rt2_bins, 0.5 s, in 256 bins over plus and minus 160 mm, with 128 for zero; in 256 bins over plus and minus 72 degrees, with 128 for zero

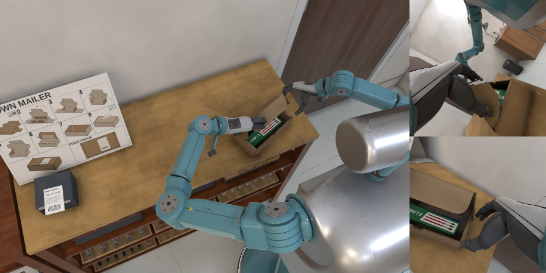R 514 -129 891, -10 37 -92, 98 21 -2, 66, tips 15 7 124, 21 87 125, 4 87 125. L 464 78 919, 15 -57 -81, 30 80 -51, 83, tips 12 1 125, 21 -93 126, 5 -100 125. Base. Camera -40 516 1964, 45 -23 -87, -40 -91 3

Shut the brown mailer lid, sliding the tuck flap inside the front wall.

0 135 138 116 131 118 119 79 128 128 128 128 128 128 128 128 128 128 128 128 128 128 128 75 128 128 128 128 128 128 128 128 128 128 128 128
